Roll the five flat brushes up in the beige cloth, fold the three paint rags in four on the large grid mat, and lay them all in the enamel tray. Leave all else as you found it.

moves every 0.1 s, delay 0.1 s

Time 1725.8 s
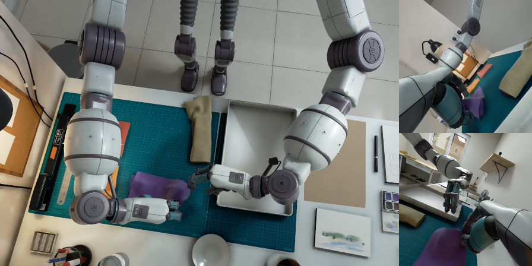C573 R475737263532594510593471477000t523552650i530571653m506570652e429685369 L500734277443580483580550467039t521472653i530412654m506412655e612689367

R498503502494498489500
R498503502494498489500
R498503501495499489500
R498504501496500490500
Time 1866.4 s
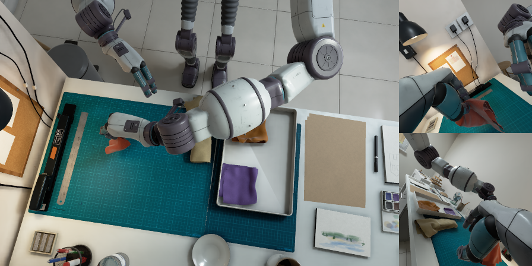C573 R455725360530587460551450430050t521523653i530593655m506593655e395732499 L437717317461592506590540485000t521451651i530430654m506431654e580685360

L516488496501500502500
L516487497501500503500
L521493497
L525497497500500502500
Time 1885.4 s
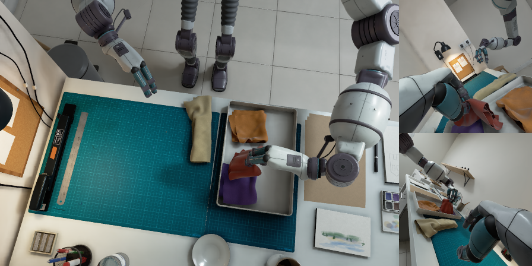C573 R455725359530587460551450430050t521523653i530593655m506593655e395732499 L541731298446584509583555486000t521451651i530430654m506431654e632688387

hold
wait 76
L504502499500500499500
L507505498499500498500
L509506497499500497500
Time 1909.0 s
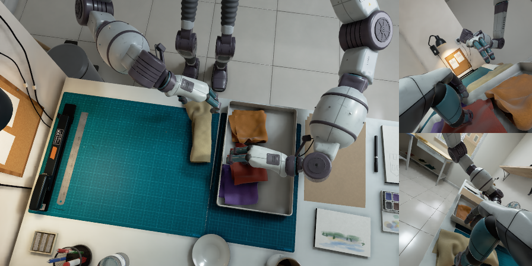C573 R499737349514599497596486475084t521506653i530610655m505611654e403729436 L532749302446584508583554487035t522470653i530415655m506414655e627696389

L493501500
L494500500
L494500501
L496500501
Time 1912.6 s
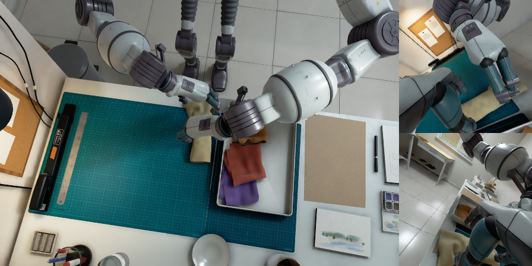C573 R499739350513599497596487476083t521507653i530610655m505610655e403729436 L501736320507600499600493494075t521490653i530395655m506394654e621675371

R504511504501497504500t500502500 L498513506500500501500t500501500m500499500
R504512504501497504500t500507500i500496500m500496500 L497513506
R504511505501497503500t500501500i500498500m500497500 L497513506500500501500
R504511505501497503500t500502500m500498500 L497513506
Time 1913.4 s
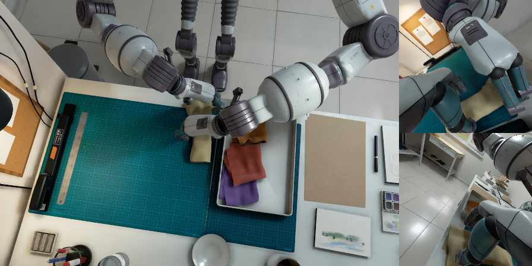C573 R501748353503600500599497483074t521511654i530606655m505606655e404729434 L499746324505600499600495494076t521490653i530394655m506393654e620681373

R500509500t500506500i500498500m500498500 L501510500
R501509500500499501500t501500500i500501500m500499500 L500509500500500501500
R501509500500499501500t500503500i500497500m500498500 L500510500500500502500
R501509500500500502500t500498500i500499500m500499500 L500509500
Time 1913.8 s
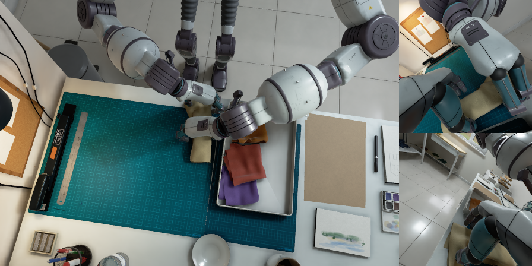C573 R502752353501600500599499485071t522513654i530605655m505605655e405729435 L498751324504600500600496494076t521490653i530394655m506393654e620682374

R501509500501500502500 L501509499500500501500
R500506500
hold
L500500500
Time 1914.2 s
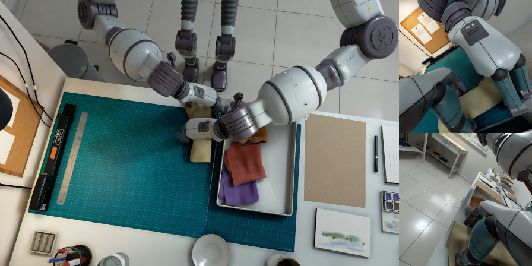C573 R502755353499600501599501485070t521513654i530603655m506604654e406730434 L499754324502600500600498494076t521490653i530394655m506393654e620684375

hold
Rt500501500i500499500m500498500 Lt500498500i500502500m500502500
Rm500499500 Lt500497500m500501500
Rt500502500
Ri500499500m500499500 Lt500499500
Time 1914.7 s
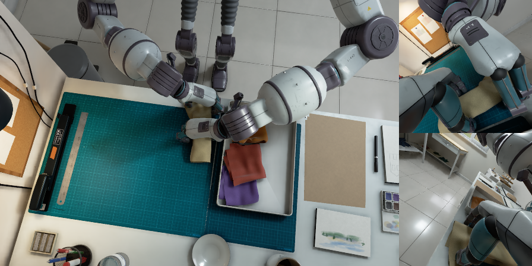C573 R502755353499600500599501485069t521513654i530603655m506604654e405730434 L499754324502600500600498494073t521489653i530395655m506394654e620684375

Rt500502500 Lt500499500i500502500m500502500
Ri500499500 Li500501500m500501500
Ri500499500m500498500 Lt500497500i500502500
L501500500t500499500m500501500
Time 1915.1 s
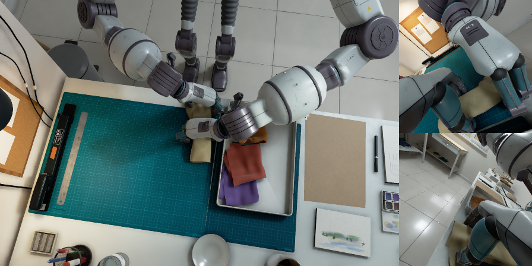C573 R502755353499600500599501485067t521515654i530602655m506604654e405730434 L499754324502600500600498494071t521488653i530397655m506396654e620684375

Rt500501500i500499500 Lt500499500
Rt500502500i500498500m500498500 Lt500498500i500502500m500502500
Li500502500m500503500
Rm500498500 Lt500499500i500501500m500501500
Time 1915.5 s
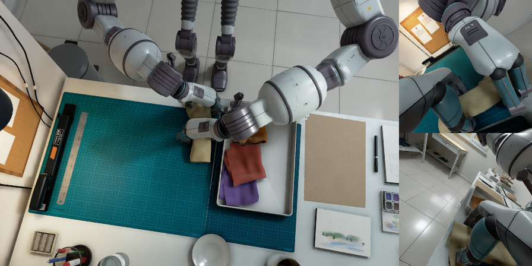C573 R502755353499600500599501485065t522516654i530600655m506602654e405730434 L499753324502600500600498494067t521486653i530399655m506397654e620684375

Rt500502500i500499500m500498500 Lt500498500i500502500m500501500
Lt500499500m500501500
Ri500499500m500498500 Li500501500
Ri500498500m500497500 Lt500498500i500501500m500502500
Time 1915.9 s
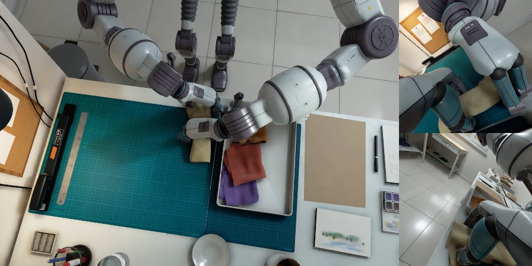C573 R502755353499600500599501485062t522517654i530599655m506601654e405730434 L499753324502600500600498494064t522484653i530401655m506398654e620684375

Rt500501500 Li500502500m500503500
Rt500502500 Lt500499500i500501500m500501500
Ri500499500m500498500 Lt500498500i500502500m500501500
Rm500498500 Lt500499500m500501500
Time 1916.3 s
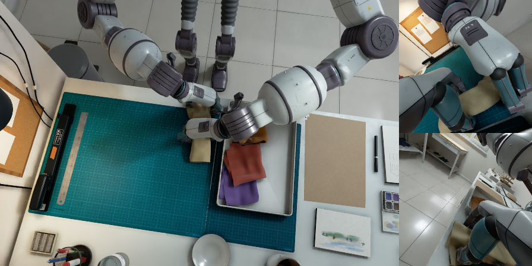C573 R502755353499600500599501485060t522518654i530598655m506600654e405730434 L499753324502600500600498494061t522483653i530402655m506401655e620684375

Rt500502500i500498500m500498500
Rm500498500 Lt500498500i500502500
Rm500498500 Lm500501500
Rt500502500i500498500m500497500 Lt500498500
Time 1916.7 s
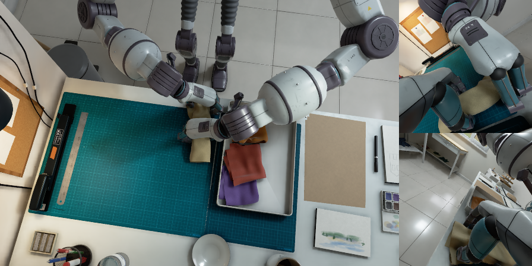C573 R502755353499600500599501485057t522520654i530596655m506598654e405730434 L499753324502600500600498494058t522481653i530404655m506402655e620684375

L501500500t500498500i500501500m500502500
Rt500502500 Lt500498500i500502500
Rt500502500i500498500m500497500 Lm500502500
Lt500498500
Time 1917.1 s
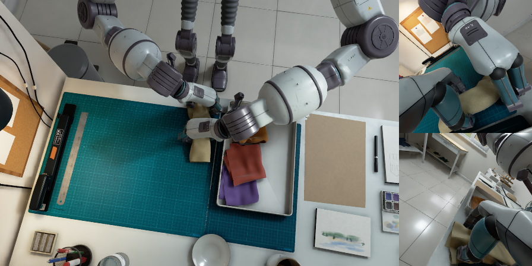C573 R502755353499600500599501485054t522521654i530595655m506596654e405730434 L499753324502600500600498494054t522479653i530405655m506403655e620684375

Rt500502500 Li500502500m500502500
Rt500503500i500498500m500497500 Lt500498500
Rt500503499i500498499
Lt500498500i500502500m500501500
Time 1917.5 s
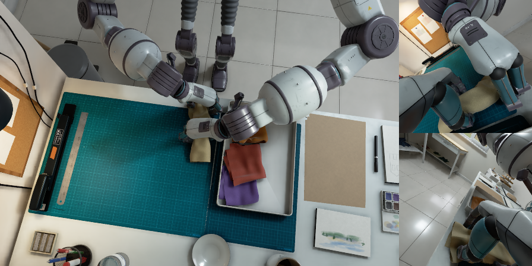C573 R502755353499600500599501485051t522523654i530593655m506595655e405730434 L499753324502600500600498494051t522478653i530407655m506405654e620684375

Rt500503500i500499500m500497500 Lm500501500
Lt500498500m500502500
Li500502500
Ri500498500 Lt500498500
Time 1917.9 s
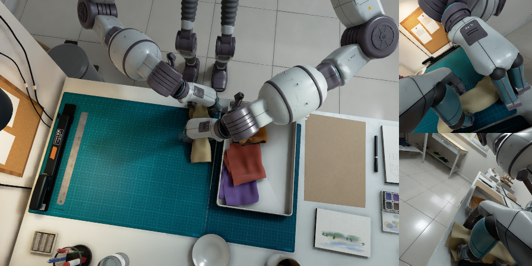C573 R502755353499600500599501485047t522525653i530591655m506593655e405730434 L499753324502600500600498494048t522476653i530408655m506407654e620684375

Rt499502499m500497499 Li500502500m500501500
Rt499502499 Lt500498500i500502500m500501500
Ri500499500 L501501500m500502500
Rt500502500m500498500 Lt500497500i500503500
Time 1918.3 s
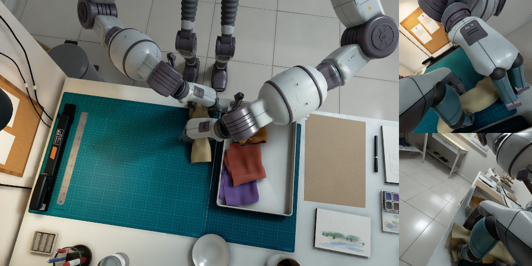C573 R502755353499600500599502485044t522526653i530590655m506592654e405730434 L499753324502600500600498494046t522475653i530409655m506408654e620684375

hold
L500500500m500501500
Ri500499500 Lt500497499i500504499
Lm500502500
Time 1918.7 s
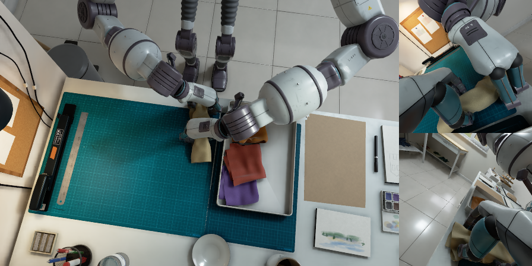C573 R502755353499600500599502485043t522527653i530589655m506591654e405730434 L499753324502600500600498494045t522475654i530409655m506409654e621684376

Rm500498500
Rt500502500m500497500
hold
Ri500499500
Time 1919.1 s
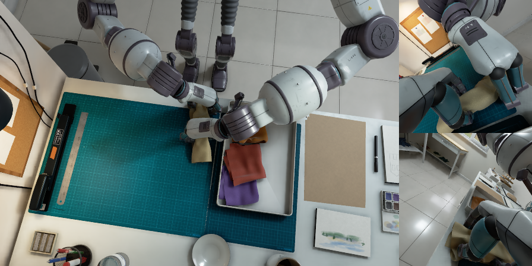C573 R502755353499600500599501485042t522527653i530588655m506591655e405730434 L499754324502600500600498494041t522472653i530411654m506411654e621684376

Rt500502500
Ri500499500m500498500
Ri500499500
Rt499502500
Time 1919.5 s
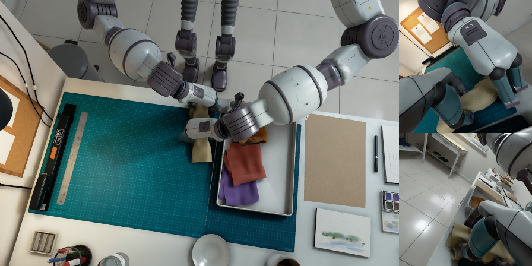C573 R502755353499600500599502485039t522528653i529587655m506588655e405730434 L499754324502600500600498494040t522472653i530412654m506411654e621684376

Ri500499500
Rt500502500i500499500m500498500
Rt500502500i500498500
Rt500502500
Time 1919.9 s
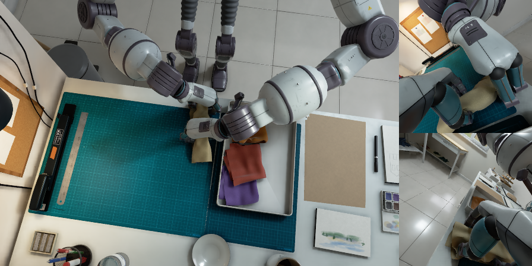C573 R502755353499600500599502485036t522530653i529586655m506587655e405730434 L499754324502600500600498494040t522472653i530412654m506411654e621684376

Rt500503500m500498500
Ri500499500
Ri500499500
Rt500502500i500498500m500498500
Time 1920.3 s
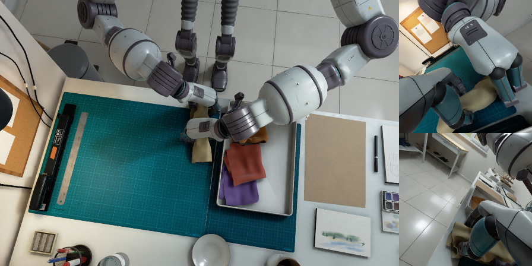C573 R502755353499600500599502485033t522531653i529584655m506586655e405730434 L499754324502600500600498494040t522472653i530412654m506411654e621684376

hold
Rt500503499m500497499
Ri500499499
Ri500499500
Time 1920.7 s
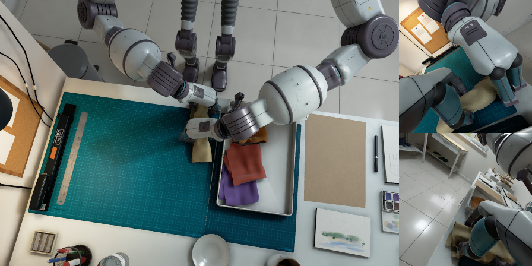C573 R502755353499600500599501485031t522532653i529583655m506585654e405730434 L499754324502600500600498494040t522472653i530412654m506411654e621684376

Rm500498500
hold
hold
hold
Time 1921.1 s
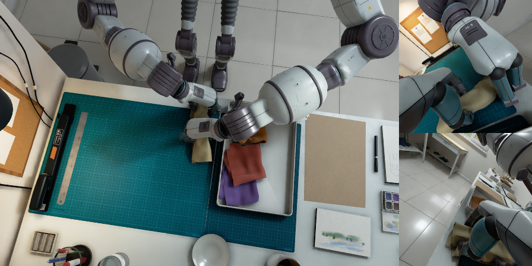C573 R502755353499600500599501485030t522533653i529582655m506585655e405730434 L499754324502600500600498494040t522472653i530412654m506411654e621684376

hold
hold
hold
R501501503 L500500503
R501501505 L500500505
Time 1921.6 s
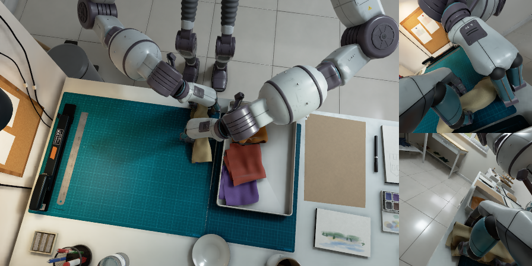C573 R502755353499600500599501485030t522533653i529582655m506585655e405730434 L499754324502600500600498494040t522472653i530412654m506411654e621684376

R500500507500501501500 L501500507
R500500508e501503508 L501500508
R501500508500501500500e501504508 L501500508
R501500508 L500500507
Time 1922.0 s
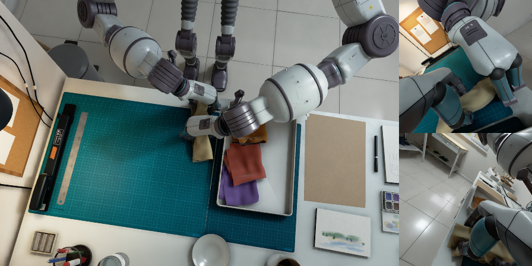C573 R502755355498600500599502484030t521533653i529582655m506584655e405730436 L500754326502600500600498494040t522472653i530412654m506411654e622684377

R500501507500501500500 L500500507
R501500507 L500499507
R501500507500501500500 L501500507
R501500508 L501500507
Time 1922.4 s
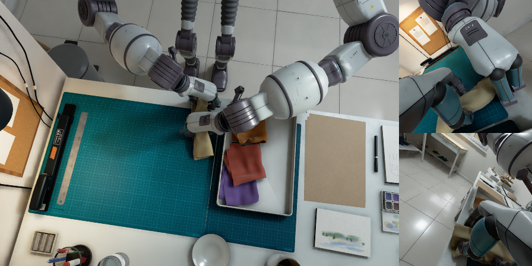C573 R502755359498600500599502483030t521533653i529582655m506585655e405731439 L500753330502600499600498494040t522472653i530412654m506411654e623684377

R501500508500501500500 L500500507
R501500508 L500500508
R500500507500501500500 L501500508
R500500507 L501500508
